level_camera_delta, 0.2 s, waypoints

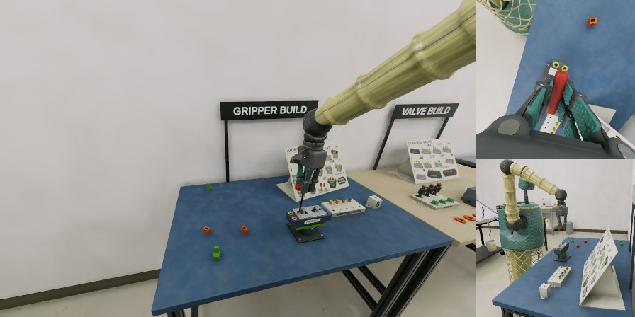R 246 319 499, 0 100 -1, -31 0 95, 19. Base. Camera 560, 0 39 92, 100 0 0

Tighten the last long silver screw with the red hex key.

R500500501500443500481 B500500500
